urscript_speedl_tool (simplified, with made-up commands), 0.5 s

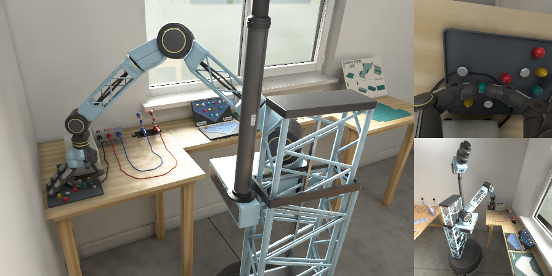R -474 762 1045, -7 100 -3, -86 -7 -50, 9, tips 0 -19 158, 30 123 159, 0 13 160, -30 123 159. Base. Camera 773, 1 46 89, 100 -3 0

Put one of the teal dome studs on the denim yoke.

speedl(in_tool([0.003, -0.025, -0.056, -0.02, -0.03, 0.00]), a=5)
rq_move(255)
set_thumb([0.000, 0.005, 0.000])
set_index([0.000, -0.020, 0.013])
set_middle([0.000, -0.002, 0.000])
set_ring([0.000, -0.020, 0.013])
set_base([0.000, 0.000, 0.000])
